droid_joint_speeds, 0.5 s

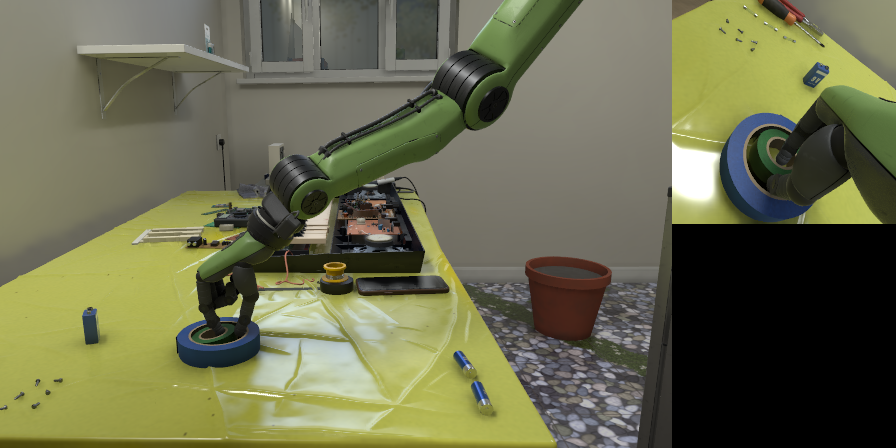R joints 19 27 46 -40 46, 514 -494 793, 0 0 -100, 66 -75 0, 5, tips 15 31 124, 16 59 125, 6 44 63, -10 43 56. Torso joints 843. Camera 871 115 1091, -66 -72 -22, -73 68 -1

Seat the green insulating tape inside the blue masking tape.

[0.00, 0.00, 0.01, -0.02, 0.01, 0.85, -0.001, -0.009, 0.000, -0.001, 0.011, 0.000, 0.000, -0.001, 0.019, 0.000, -0.006, 0.018, 0.000]
